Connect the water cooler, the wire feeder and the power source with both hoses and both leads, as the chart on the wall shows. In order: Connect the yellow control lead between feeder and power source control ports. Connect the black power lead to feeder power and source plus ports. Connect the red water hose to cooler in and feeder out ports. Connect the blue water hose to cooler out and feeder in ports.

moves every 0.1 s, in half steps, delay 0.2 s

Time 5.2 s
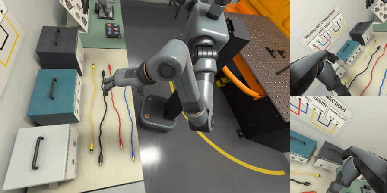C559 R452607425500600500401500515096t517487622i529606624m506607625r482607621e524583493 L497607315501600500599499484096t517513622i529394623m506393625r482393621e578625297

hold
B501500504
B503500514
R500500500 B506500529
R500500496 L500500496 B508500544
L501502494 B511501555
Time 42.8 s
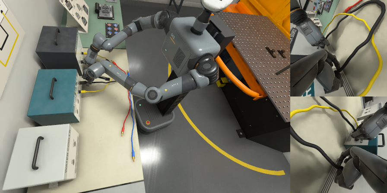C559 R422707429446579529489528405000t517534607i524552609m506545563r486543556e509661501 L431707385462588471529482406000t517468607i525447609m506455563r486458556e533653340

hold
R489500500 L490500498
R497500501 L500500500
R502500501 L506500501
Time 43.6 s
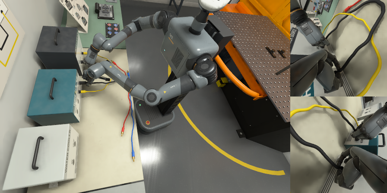C559 R422708429445579529489528405000t516534607i524552609m506545563r486543556e510661502 L431707384462588471529482406000t517467608i525446610m506455563r486458556e534655337

L507498503
Rt503516493i499486490
R503498499t502510496i499492494m500499503r500499503 L506498502t502489495i500509493m500501502r500501503
R500498500t502499500i501506498m500498507r500499505 L503498503t501500499i501495497m500502507r500501505
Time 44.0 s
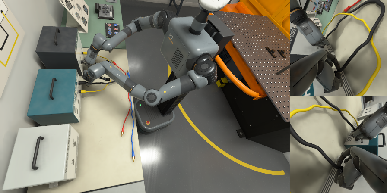C559 R422708429446579529489528405000t516534607i524553609m506545563r486543556e511661502 L432707384462588471529481406000t517467608i525446610m506455563r486458556e534655337

Rt501491502i501515500m500501508r500498508 Lt500508501i501486499m500500508r500504507
Rt501489502i501516500m500500509 L504498502t500511501i501485499m500499507r500502507
Rt501489502r500499505 Lt500511501i501489501m500500505r500500506
R498500499t500496499i500504500r500499503 Lt500504499
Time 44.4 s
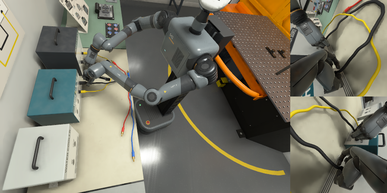C559 R422707429446579529489528405012t517527608i526565609m506545572r487541564e510661502 L432707385462588471529482406012t517473608i526435608m506456571r487461563e534654337

R498498499t500502499i500499500 L500498500t500499499i500500501
R501490498t500507498i499495499m500500499r500499500 L502486501t501494498i500504499r500500499
R505480498t500502500i500498500m500500499r500500501 L506470501t500498500i500502500r500501500
R511468496502502501500t501503499i500497499r500501500 L519452495502496501500t501497499i500503499r500500499
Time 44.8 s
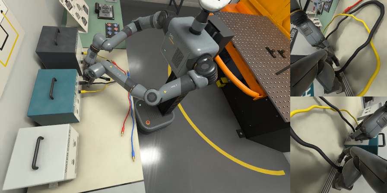C559 R422707429446579529489528405014t517525608i526568609m506544575r487540566e510661502 L432706385462588471529481406015t517476607i526432609m506456574r487460567e534654337

R517458496503504503500t501507497i500493497m500500497r500501498 L533446484503488503500t501492498i500508497m500500497r500500498
R524456499500510504500t500499500i500499500m500500501r500501500 L548456469503478508500t500501500i500501500m500500501r500500501
R533460505499516506500t499497501i500503501r500499501 L559470454504472511500t500496499i500504499m500500499r500500499
R541468511499518508500 L562482446504468511500t499504501i500496502m500500502r500500502
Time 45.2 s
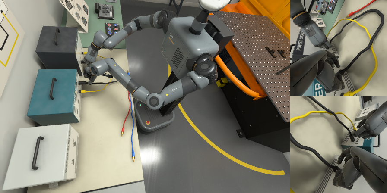C559 R425699429445577532485528405006t518530606i525562607m506544573r487541565e511659504 L438696381462587469537484409007t518470606i525438607m506456573r487460565e540657329

R545480517498520510500i500502501 L561490444506466511500r500500501
R546488520497520512500 L561496444506466511500
R548492521497520512500 L559500443504466511500
R550496521496520509500 L560502441504466511500
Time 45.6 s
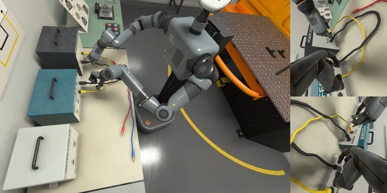C559 R435694432445574538470525408013t517526608i526567609m506544575r487540567e518661508 L451693368463585463560492420012t517473607i526434609m506457575r487460567e555665319

R550498521493520510500 L558502440503466512500
R550500521492520509500 L559504438503466512500
R550502521489520510500 L559506438504466511500
R548504521487520510500 L557506439504466511500e576518491
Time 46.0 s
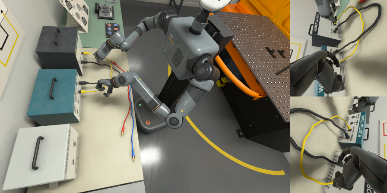C559 R445693437446572543454517413013t517526608i526567609m506544575r487540567e529664512 L464693355466583457578500438012t517474607i526434609m506456575r487460567e572672314

R548508521485518509500 L556508441503466512500e576516496
R547510522481518509500 L557510439505466513500
R547512522479520508500 L558512440506466511500
R545514522477520508500 L558512442504466511500
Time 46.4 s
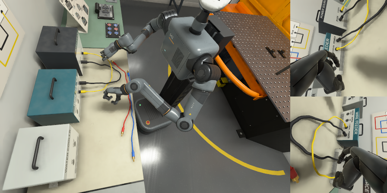C559 R456694442447574541442503419013t517526608i526567609m506544575r487540567e546667514 L477694342470582452591510460012t517474607i526434609m506456575r487460567e589676313

R541520520477520508500 L556516441503466512500
R536524518478520506500 L553522442503466512500
R532528516476520505500 L553526442504466511500
R535534515476520505500 L552530444504466511500
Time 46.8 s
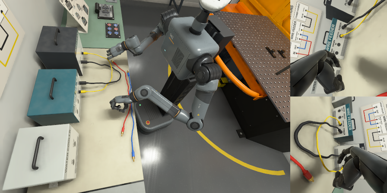C559 R465698446449578536430486430013t517526608i526567609m506544575r487540567e565669512 L489698328475582448597520485012t517474607i526434609m506456575r487460567e606678317

R541540516480520507500 L551534448504468511500e558502527
R538538514484518506500 L544540454502472510500e549500523
R528536510488512503500 L535540463501480507500
R515528506493506501500 L524532475501488503500
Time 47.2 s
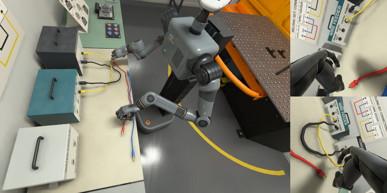C559 R473706449450581531422473444013t517526608i526566609m506544575r487540567e584669504 L501705317482582446596527509012t517474607i526434609m506456575r487460567e619678323

R507520503 L512524488
R504510502500502500500 L504514495
R500502500 L503504499
hold
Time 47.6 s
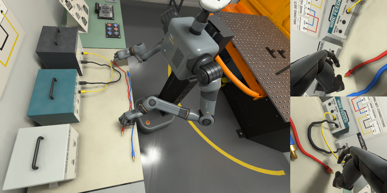C559 R475710450451582530420471447013t517526608i526566609m506544575r487540567e589668501 L504710313483582445595528514012t517474607i526434609m506456575r487460567e622678325

hold
R491510496 L490510498500498500500
R482522490 L479522498499498502500
R481536488500502500500 L477538497499498502500
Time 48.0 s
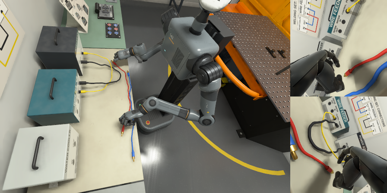C559 R474711450451581530420471447013t517526608i526566609m506544575r487540567e589669500 L504711313484582445595529514012t517474607i526434609m506456575r487460567e622678325

R485544489 L482548497
R492542492500502500500 L489546500500498500500
R499536497 L497536501
R500526500 L500524500
